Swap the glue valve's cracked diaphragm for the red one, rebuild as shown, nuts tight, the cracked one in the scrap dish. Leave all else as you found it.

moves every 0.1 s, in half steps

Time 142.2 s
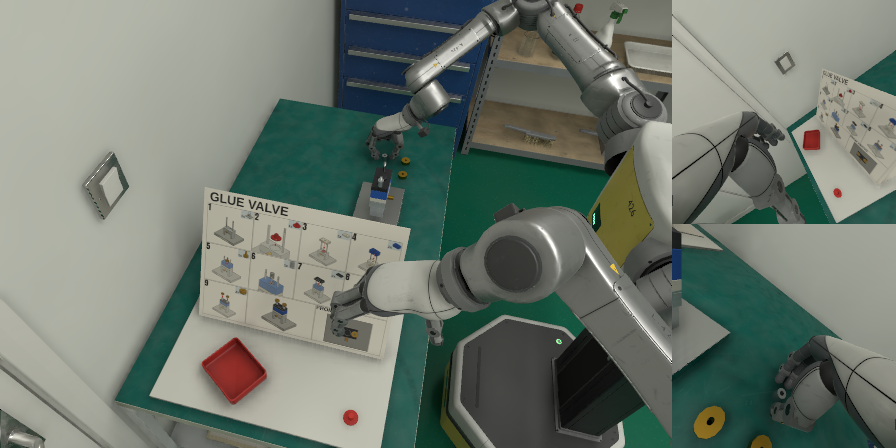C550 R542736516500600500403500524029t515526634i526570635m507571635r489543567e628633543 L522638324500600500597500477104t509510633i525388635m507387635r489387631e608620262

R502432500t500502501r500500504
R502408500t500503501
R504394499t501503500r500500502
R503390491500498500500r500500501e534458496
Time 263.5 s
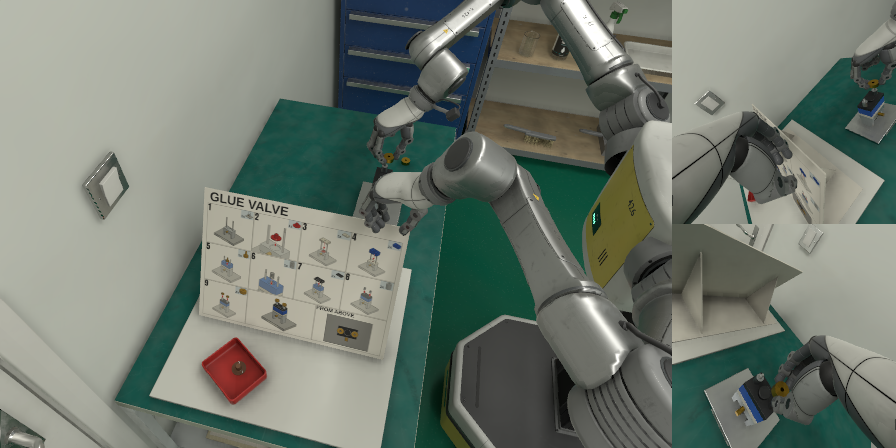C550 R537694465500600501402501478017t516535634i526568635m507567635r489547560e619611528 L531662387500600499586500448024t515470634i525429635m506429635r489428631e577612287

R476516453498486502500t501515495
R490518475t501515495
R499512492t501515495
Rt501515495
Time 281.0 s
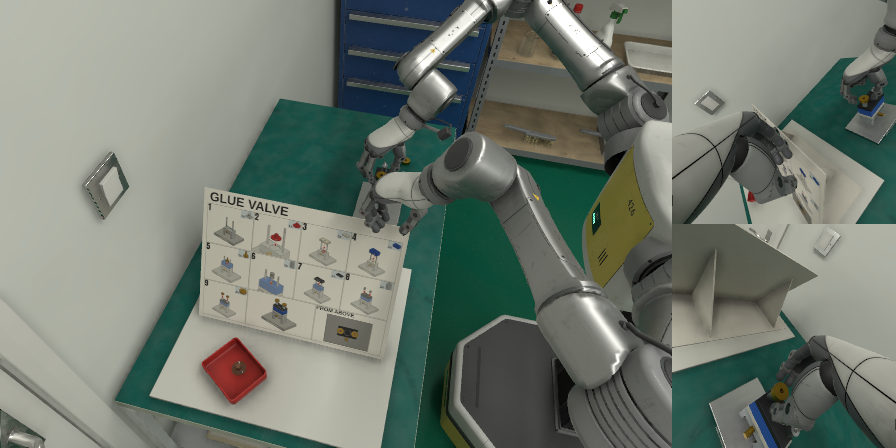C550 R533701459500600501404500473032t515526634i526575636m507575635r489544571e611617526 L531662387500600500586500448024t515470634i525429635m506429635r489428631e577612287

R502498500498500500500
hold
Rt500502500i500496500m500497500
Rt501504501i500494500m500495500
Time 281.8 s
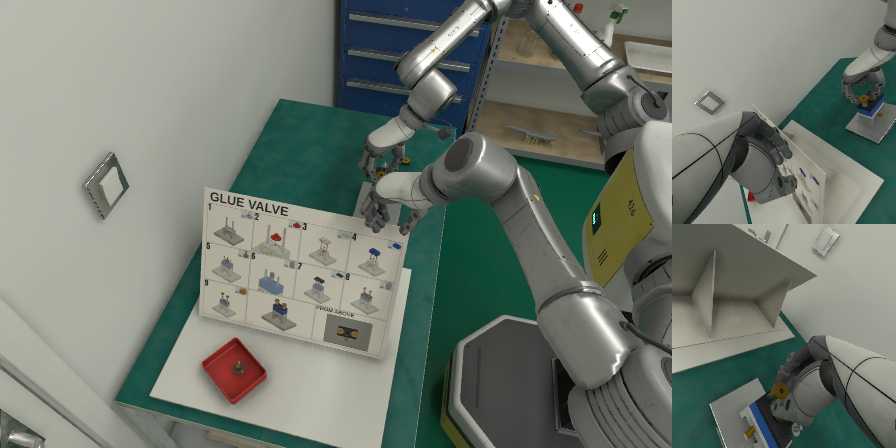C550 R533701459500600500403500474020t515531635i526567636m507567635r489544571e611617526 L531662387500600500586500448024t515470634i525429635m506429635r489428631e577612287

R502498500500510500500t500500499i500499500m500495500
R502500500500520500500t501504499i499496499m500499500
R504500499500542500500t501513497i499493498m500496498r500500498
R504498499502574500500t502520495i498490497m499494497r500500497
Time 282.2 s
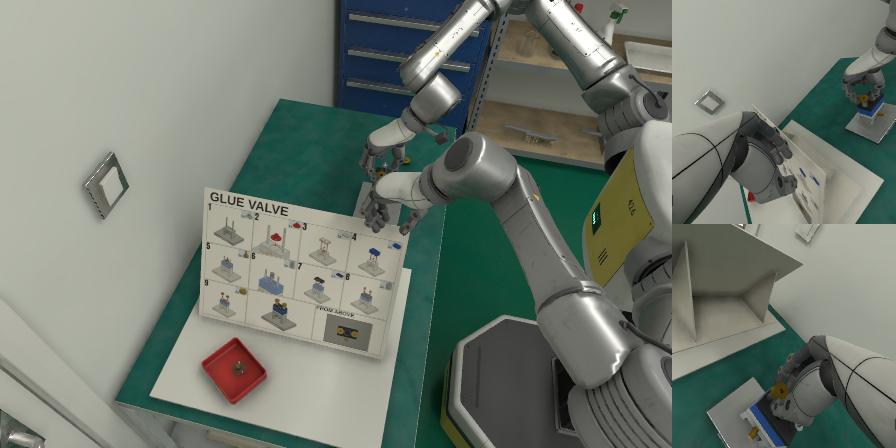C550 R533701459500600499400500496018t515532634i526566636m507566636r489544570e609614522 L531662387500600499586500448024t515470634i525429635m506429635r489428631e577612287

R504498497502598500500t502521494i498489496m499492496r500500497
R502498498502610500500t502520494i498487496m499491496r500500497e437472407
R502498498502612500500t502520494r500500497
R502498498502610500500t502520494r500500497
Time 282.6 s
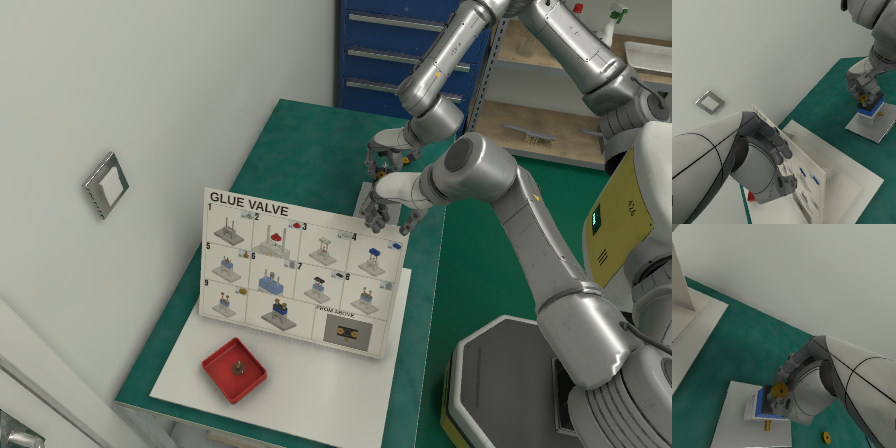C550 R533701459500600499425501566016t516532634i527565636m506565635r489544566e599608506 L531662387500600500586500448024t515470634i525429635m506429635r489428631e577612287

R502498498504610499500t502520494r500500497
R502498498504610499500t502520494r500501497e443518416
R502498498502610500500t502521494m500493497r500501497
R502498498502610500500t502521494
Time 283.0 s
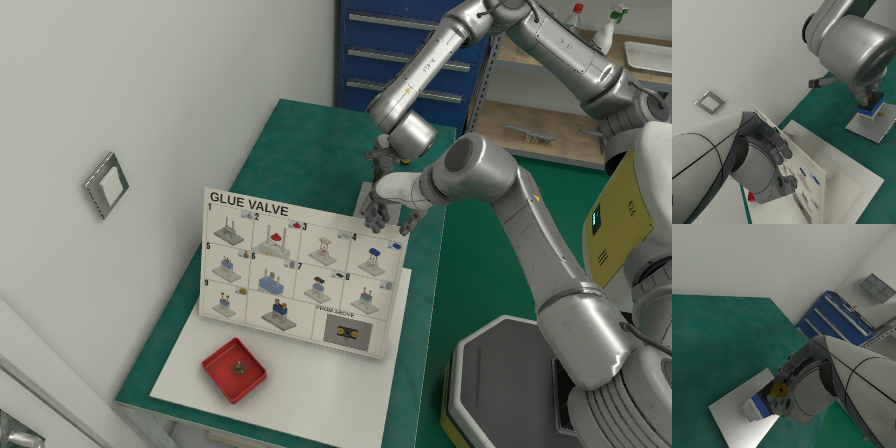C550 R534701459499600500493500600016t516532635i527565636m506565635r489545562e588611491 L531662386500600500586500448024t515470634i525429635m506429635r489428631e577612287

R500498500500610498500t502521494r500501498
R500500500500608500500t502520494
R500500500500610500500t502520493r499501499e470550479
R500500500500610500500t502520493r499501499
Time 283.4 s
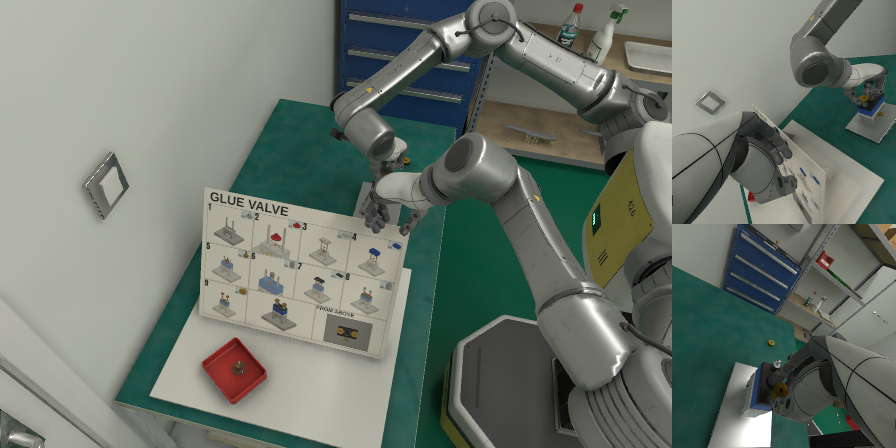C550 R534701458500600500565500576016t516533634i527566636m507565635r489546561e581620485 L531662386500600500586500448024t515470634i525429635m506429635r489428631e578612287

R500500500500610500500t502520493
R500498502498610500500t502519494i497487495
R502498502498610500500t501519494
R502500502498610500500t501519494
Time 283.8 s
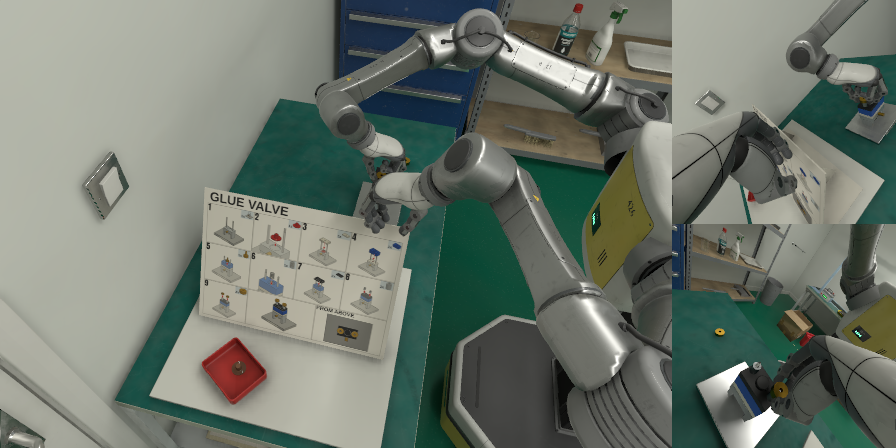C550 R533702458500600501600500509016t516533634i527566636m507565635r488546560e579630489 L531662386500600500586500448024t515470634i525429635m506429635r489428631e578612287

R502500502498610500500t502519494e516524556
R502498502498610500500t502520494
R502498502498610500500t502520494
R502498502496610501500t502520494
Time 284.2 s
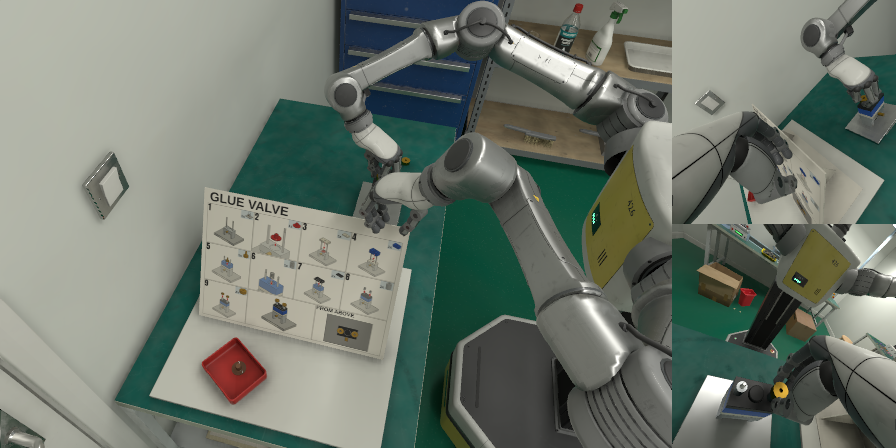C550 R533702458500600502577501436016t516532634i527565636m507564635r488546560e584632502 L531662387500600500586500448024t515470634i525429635m506429635r489428631e578612287

R503498504496610503500t502520494e557488584
R502498502496610503500t502520494
R504498501496610503500t502520494
R504498501496612501500t502520494
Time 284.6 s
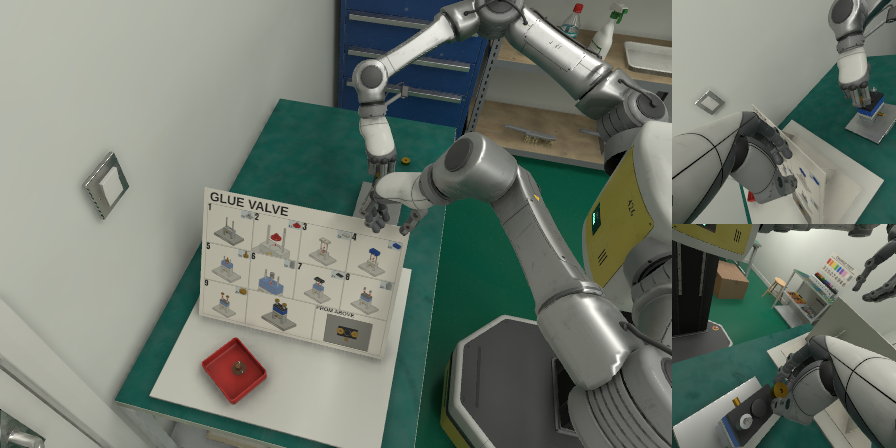C550 R533702458500600501510501401016t515532635i526565636m507564635r488546560e597627518 L531662387500600500586500448024t515470634i525429635m506429635r489428631e578612287

R504498501496592501500t502521493e555466539
R504498499496550501500t502521493
Rt502520493
Rt502520493
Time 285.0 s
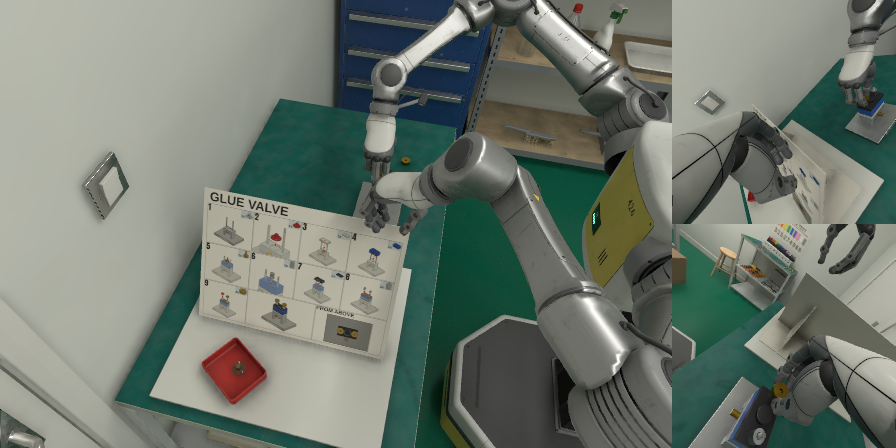C550 R533702458500600500478500402016t515532634i526565636m506564635r488546560e605622523 L531662387500600500586500448024t515470634i525429635m506429635r489428631e578612287

Rt502521494
Rt501512497i498493498m500497499
R504498499500496502500t500501500i500499500m500499500
R504498499500490502500t500499500i500501500m500501500
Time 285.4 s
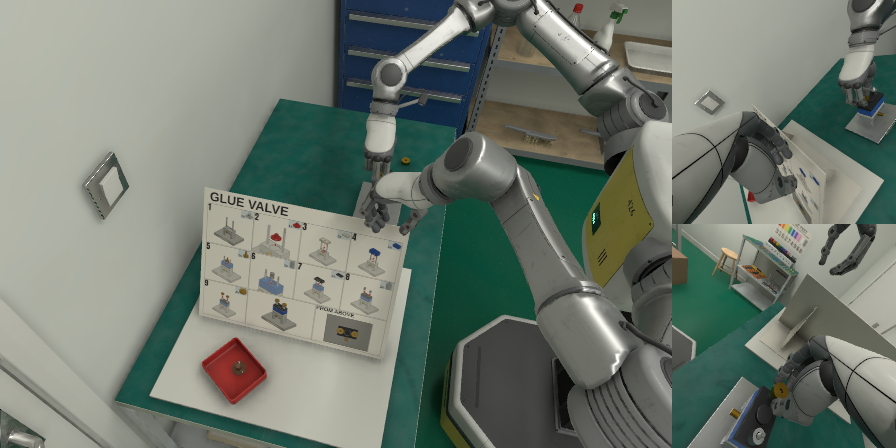C550 R533702458500600500480500402018t515531635i526566636m507565635r488546560e605622523 L531662387500600500586500448024t515470634i525429635m506429635r489428631e578612287

R504498499500482500500
R504500499500462500500t500500499i500501500m500501500
R502500500500428500500t500499500i500501500m500501500
R502500500500402500500t499496500i500504500m500505500
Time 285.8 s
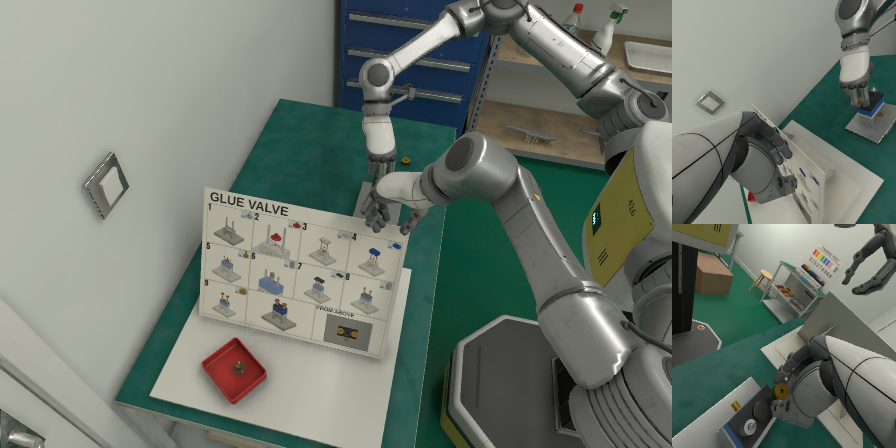C550 R533702458499600500517500402021t515529634i526568636m506567635r488546560e600626521 L531662387500600500586500448024t515470634i525429635m506429635r489428631e578612287

R500498500500392500500t499494500i500509499m500510500r500498505
R502498500502390500500t499496500i499507500m500510500
R502498498502390500500t500499500i499504500m500505500r500500507e429520405
R504498497504390499500t500501500r501499506
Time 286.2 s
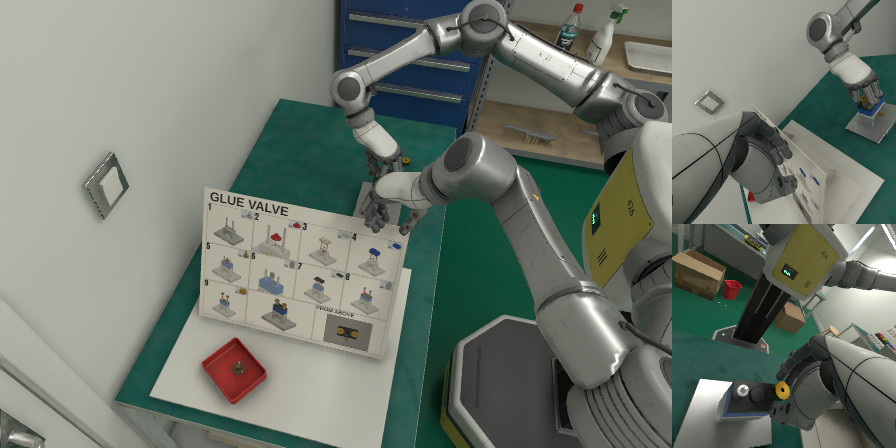C550 R533702458499600498581500442034t514525634i525575636m506576635r489545566e587632506 L531662387500600499586500448024t515470634i525429635m506429635r489428631e578612287

R502496498504390499500t500502500m500498500r501499505
R502498500504390499500r501499504
R502498500504390499500
R502498500502390500500r500500501e485472436
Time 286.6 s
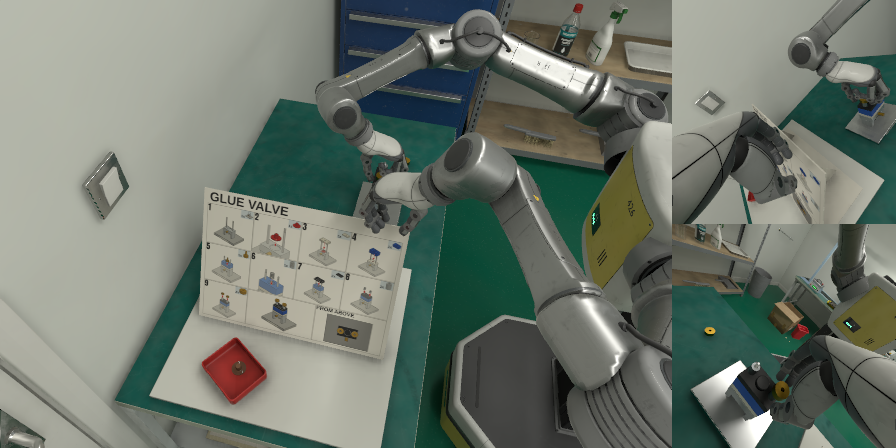C550 R533702458500600499599500516032t515527634i525575636m506575635r490544571e580631491 L531662386500600500586500448024t515470634i525429635m506429635r489428631e578612287

R504496499502390500500
R504496501504390501500
R502496502502390502500
R503498504502388502500
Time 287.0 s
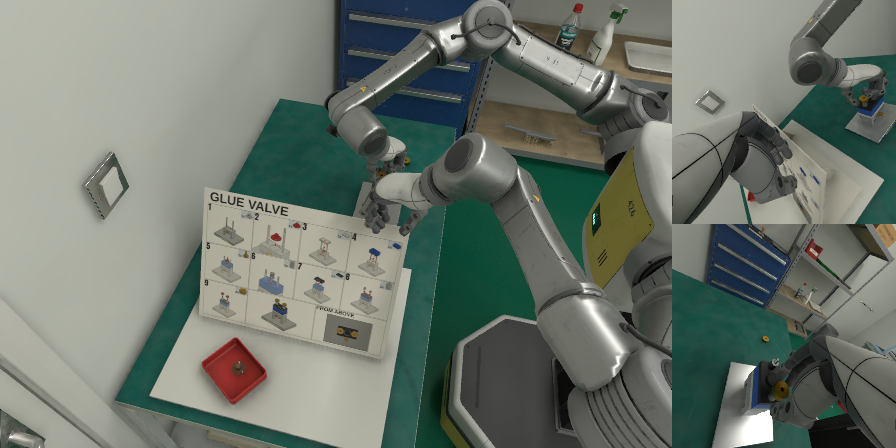C550 R533702458500600499559500581032t515527634i525575636m506575635r489544571e581622485 L531662386500600500586500448024t515470634i525429635m506429635r489428631e578612287

R503498504502390502500
R502496502500390502500e529452517
R502496502500390502500
R502496502500390502500
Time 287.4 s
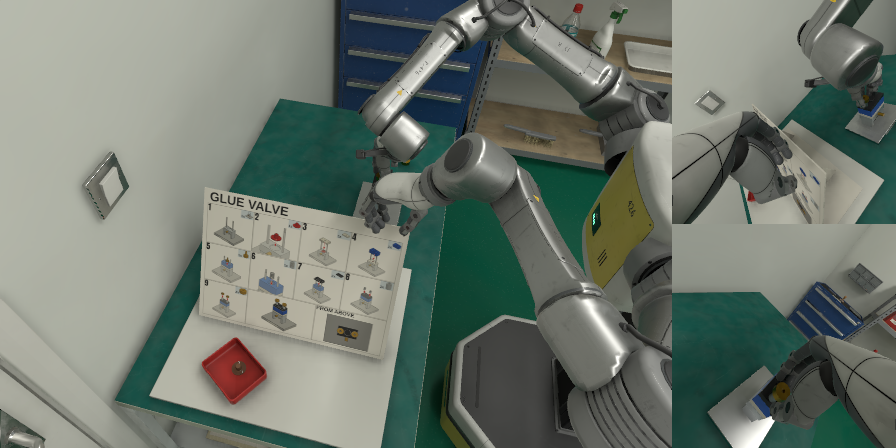C550 R533702458500600500485500599032t515527634i525575636m506575635r489544571e587613489 L531662386500600500586500448024t515470634i525429635m506429635r489428631e578612287

R502496502500390500500
R502496502500390500500
R502498502498390502500e554490580
R504498501498390502500
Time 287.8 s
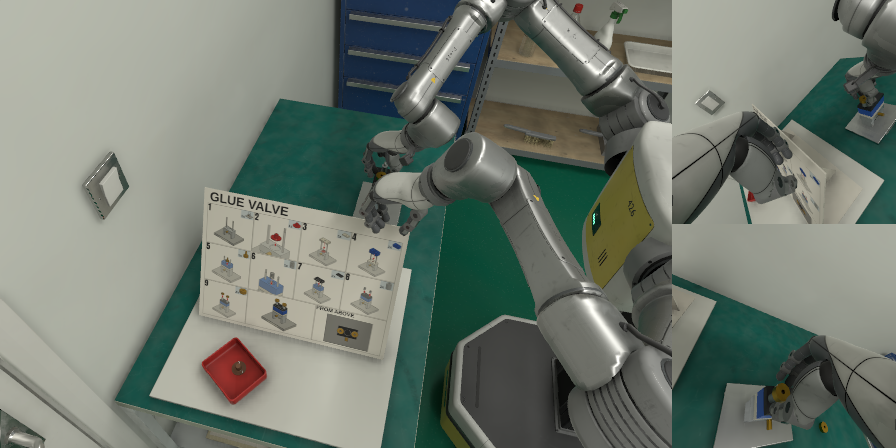C550 R533702458501600500420500559032t515527634i525575636m506575635r489544571e596609503 L531662387500600500586500448024t515470634i525429635m506429635r489428631e578612287

R504496501498388500500
R504498501498392500500e558528589
R504498501496400501500
R502498502496412501500
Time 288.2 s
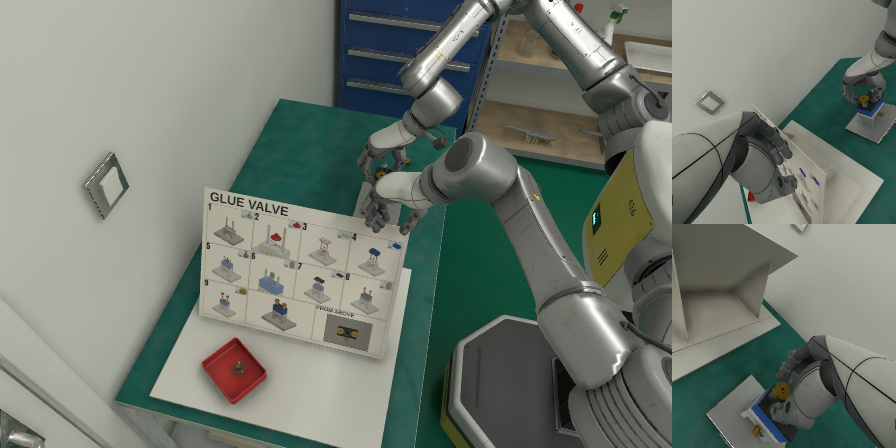C550 R533702458501600501401502490032t515527634i525575636m506575635r489544571e607613520 L531662387500600500586500448024t515470634i525429635m506429635r489428631e578612287

R500496502496444503500
hold
hold
hold
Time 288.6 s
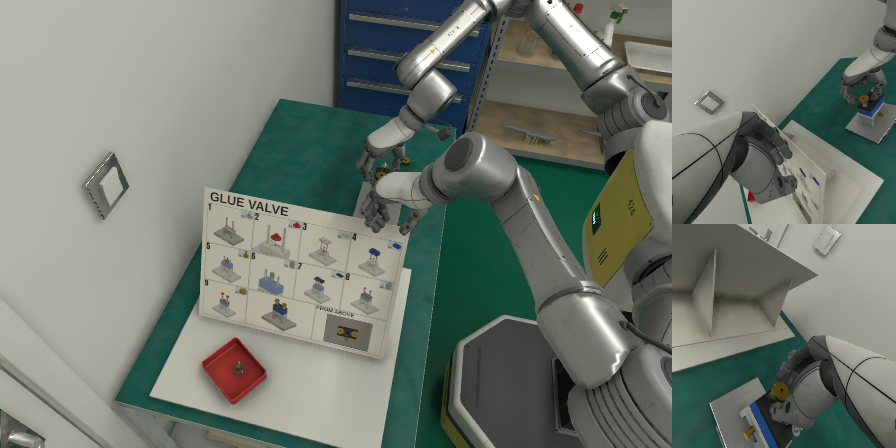C550 R533702459500600501404500473032t515527634i525575636m506575635r489544571e611617525 L531662387500600500586500448024t515470634i525429635m506429635r489428631e577612287

R502498500498500500500
hold
Rt501504500i500495500m500497500
Rt501505500i500493500m500495500
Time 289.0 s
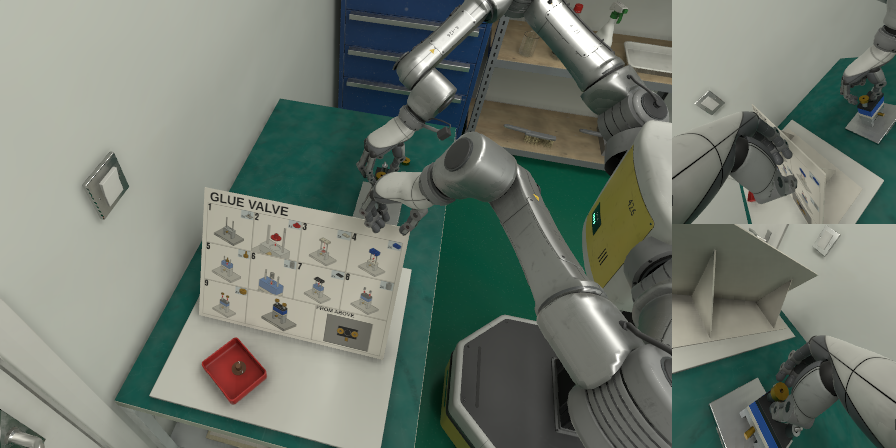C550 R533702459500600500404500473028t515528634i525573636m506573635r489544571e611617526 L531662387500600500586500448024t515470634i525429635m506429635r489428631e577612287

Rt501505500i500493500
Rt501505500i500493499m500495500
R502498500500502500500t500499500i500493500m500495500
R502498500500504500500t500499500i500498500m500495500
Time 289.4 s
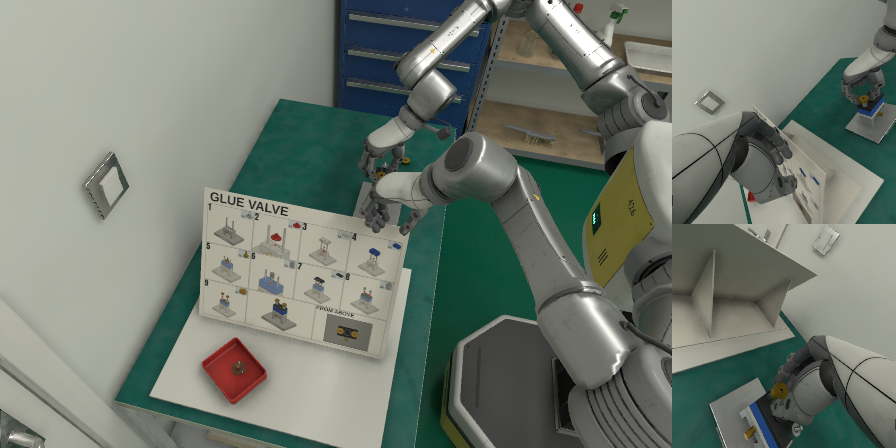C550 R533701459500600500403500474020t515530635i526566636m506567635r489544571e611617526 L531662387500600500586500448024t515470634i525429635m506429635r489428631e577612287

R504500499500510500500m500495500
R504500499500522500500t500504500i500496499m500499500
R504500499500546500500t501510498i499492498m500497498r500500499
R504500499502578500500t502517496i498489497m500494497r500500497e461462438
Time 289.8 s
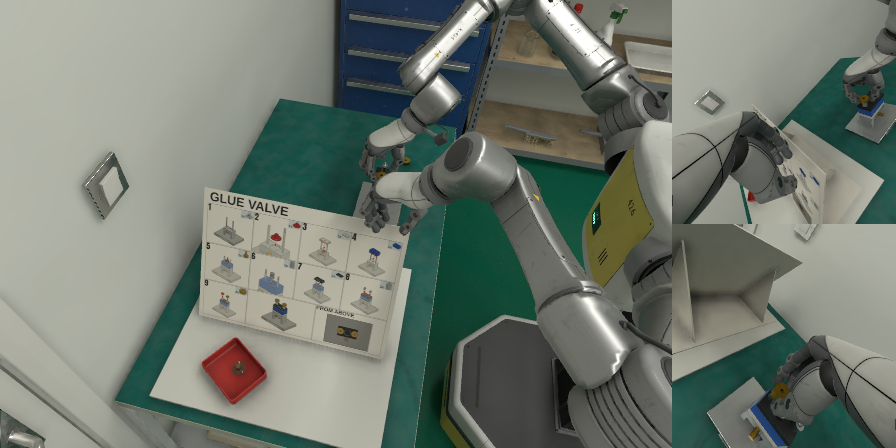C550 R533702459500600499400500498017t515532635i526565636m506566635r490544571e609614522 L531662387500600499586500448024t515470634i525429635m506429635r489428631e577612287

R504498499502600500500t502520494i497487496m500491496
R502498500502608500500t502518494r500500497
R502498500502610500500t501518494r500500497e435484404
R502498500504610499500t501518494r500500497
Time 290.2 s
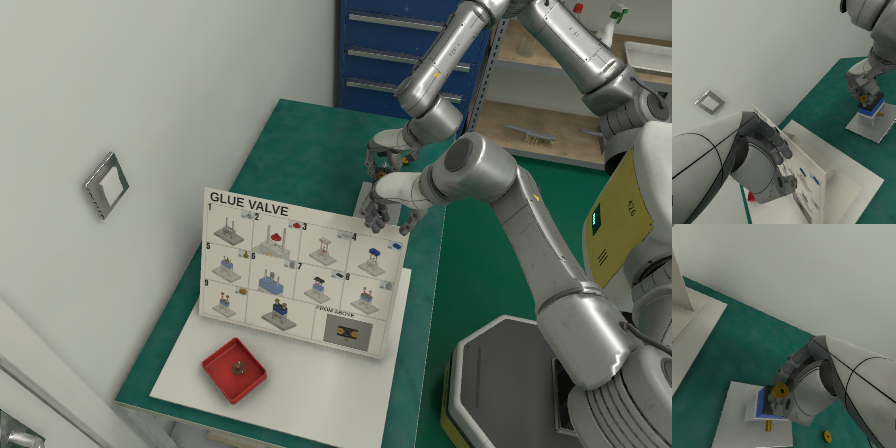C550 R533702459500600498426501567016t515532634i526565636m507564635r490544567e599608506 L531662387500600500586500448024t515470634i525429635m506429635r489428631e577612287

R502498500504610499500t501519494m500493497r500500497
R504498499502610500500t502519494r500501497
R504498499502610500500t502519494i498489496r500501497
R502498498502610498500t501519494r500501497e453538441
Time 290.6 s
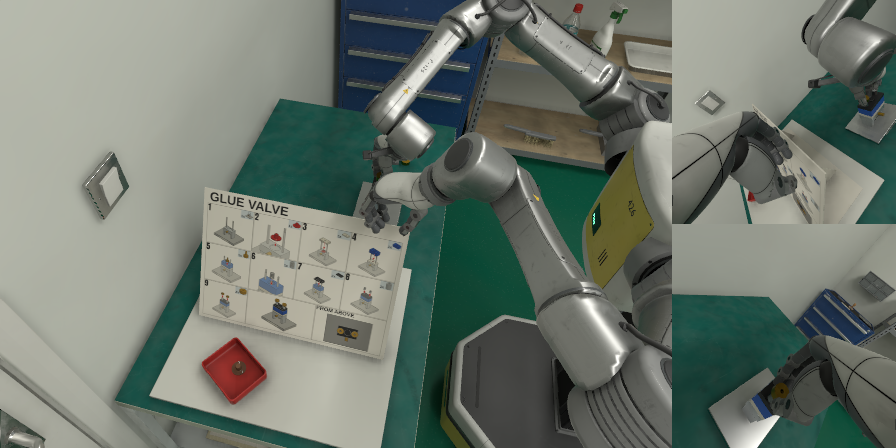C550 R533702459499600500495500600016t516532634i526564636m507565635r489545563e588612491 L531662386500600500586500448024t515470634i525429635m506429635r489428631e577612287

R502498498500610498500t501519494
R502498498500610500500t501519494r499501498
R502498500500610500500t501518494
R500498500500610500500t501518494r500502499
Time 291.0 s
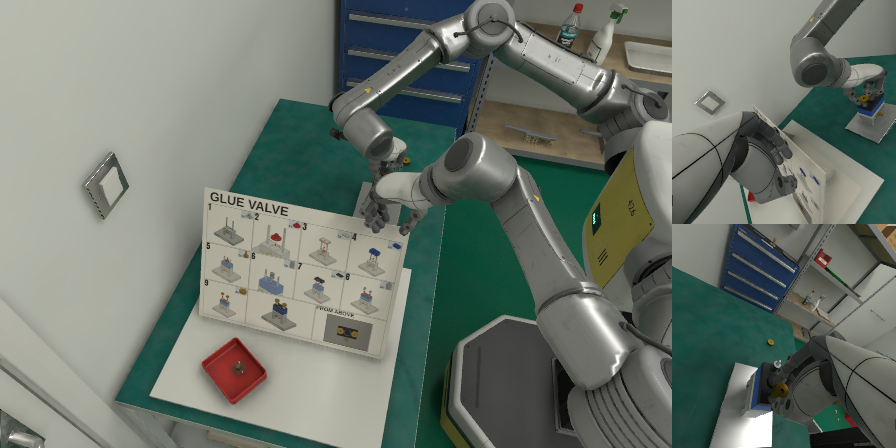C550 R533702458500600500567500575016t516533634i527565636m507565635r489546561e581621485 L531662386500600500586500448024t515470634i525429635m506429635r489428631e577612287

R500498500498608500500t501518494e483550505
R500498500498608500500t501517494
R500498500498610500500t501517494i497487495
R500498500498610500500t501517495
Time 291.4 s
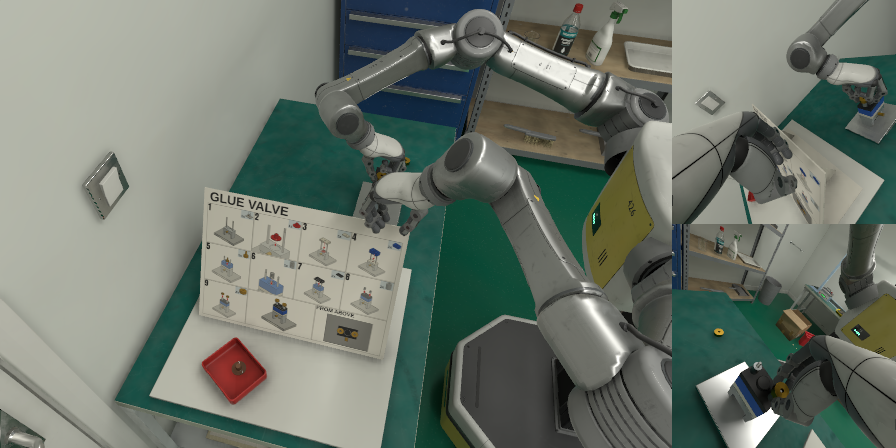C550 R533702458500600501600500507016t516533634i527565636m507565635r489547560e579630489 L531662386500600500586500448024t515470634i525429635m506429635r489428631e578612287

R500498500498610500500t501517495
R500498502498610500500t501517495e528514568
R500498502498610502500t501517495
R500498500498610502500t501517495
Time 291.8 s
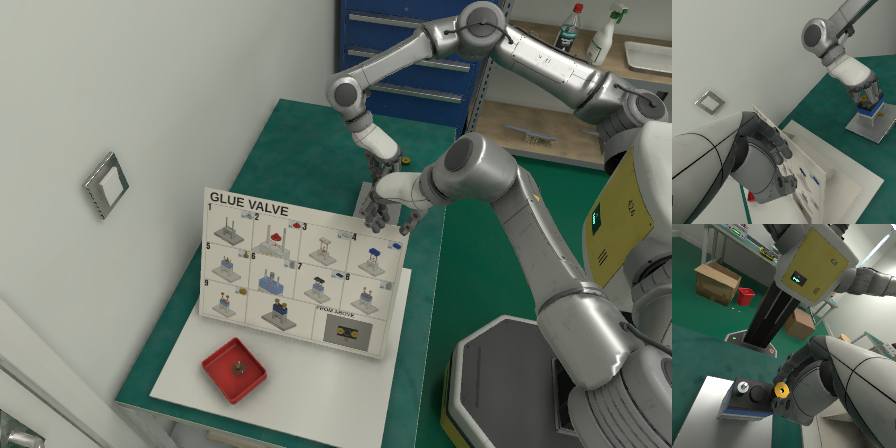C550 R533702458500600502576501435016t516533634i527565636m507565635r489547560e585632502 L531662386500600500586500448024t515470634i525429635m506429635r489428631e578612287

R500498502496610503500t501517495
R500498502496612503500t502518495m499493497e566478580
R500498502496612503500t502518495i497488496
R500498500496610503500t502518495
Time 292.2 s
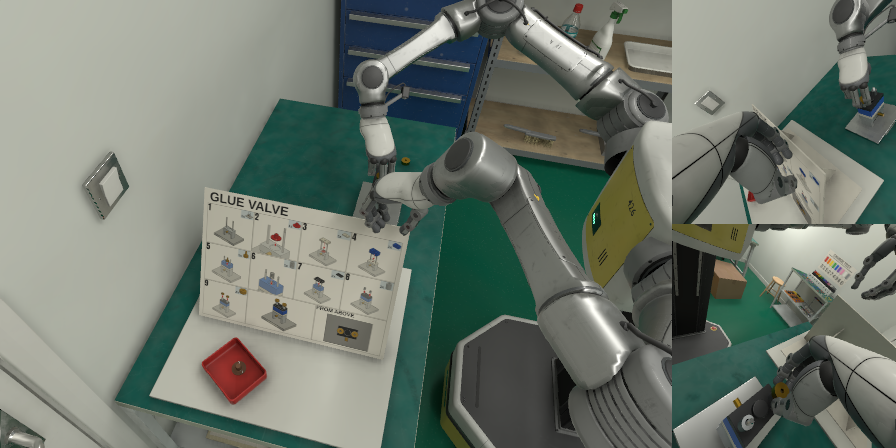C550 R533702458501600501508501400016t516533634i527565636m506565635r489547560e598627518 L531662387500600500586500448024t515470634i525429635m506429635r489428631e578612287

R500498500496588503500t502518494
R500498502496546503500t502519494
R500498500t502519494
Rt502518494
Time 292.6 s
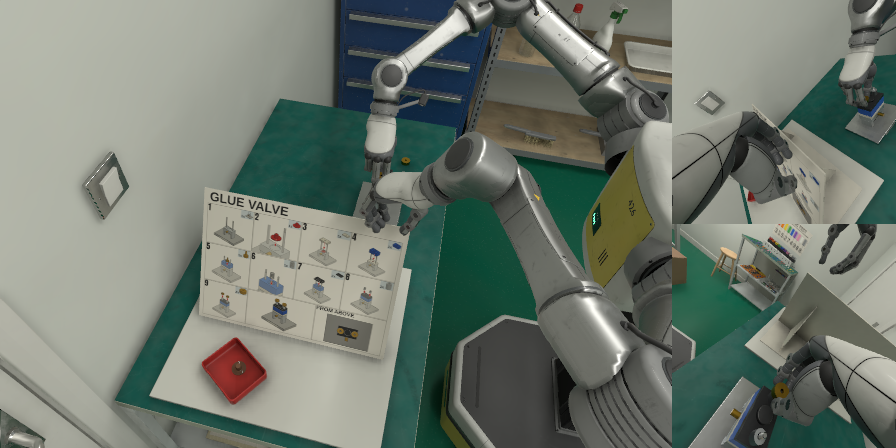C550 R533702458500600500479500402016t516532634i527564636m506564635r489547560e605623524 L531662387500600500586500448024t515470634i525429635m506429635r489428631e577612287

R500498500500500500500t502518494
Rt502518495i497488496
Rt502518495
Rt501509498i498494498m500497499
R502498500500496502500t500501500i500501500m500500501
R502498500500490502500t500500499m500501500
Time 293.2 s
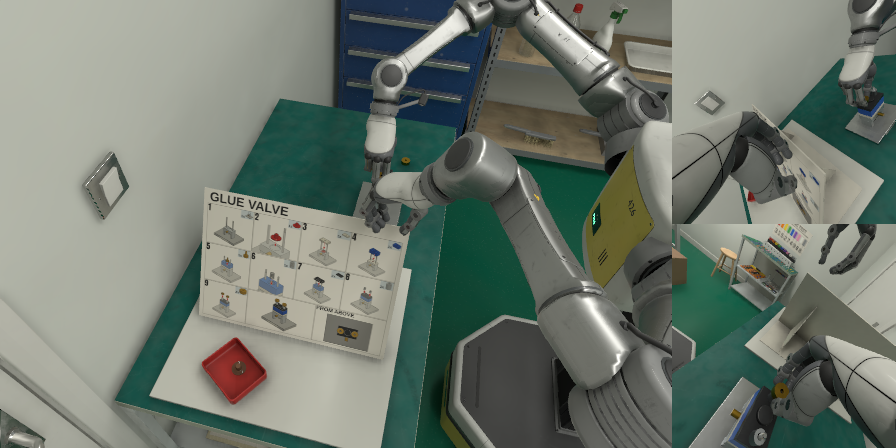C550 R533702458500600500479500402017t515531634i527565636m506565635r489547560e605623524 L531662387500600500586500448024t515470634i525429635m506429635r489428631e578612287

R500498500500480500500t500500499i500501500
R500498500500458500500t500500499m500501499
R502498500500424500500t500499500i500501500m500502500
R502500500500400500500t499496500i500505499m500506500e429536439
